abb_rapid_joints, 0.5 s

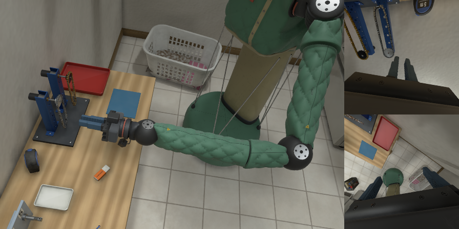R joints 127 64 -107 112 -70 99 -133, 666 -378 444, 0 0 -100, 0 -100 0, 110. L joints 57 36 -67 89 -32 -2 -103, 983 35 181, 70 -71 3, 67 67 31, 16. Torso joints 668. Camera 1206 612 1032, -45 -41 -79, -78 62 12
T_ROB_R: MoveAbsJ [126.6,63.8,-107.4,111.8,-69.9,98.6,-132.9], vmax, fine, tool0;
T_ROB_R: g_MoveTo 110.0;
T_ROB_L: MoveAbsJ [57.3,35.5,-66.7,88.8,-32.1,-2.0,-102.5], vmax, fine, tool0;
T_ROB_L: g_MoveTo 16.3;
Set_torso [667.8];

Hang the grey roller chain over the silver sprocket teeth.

T_ROB_L: MoveAbsJ [57.2,36.0,-66.6,89.2,-32.1,-1.8,-102.4], vmax, fine, tool0;
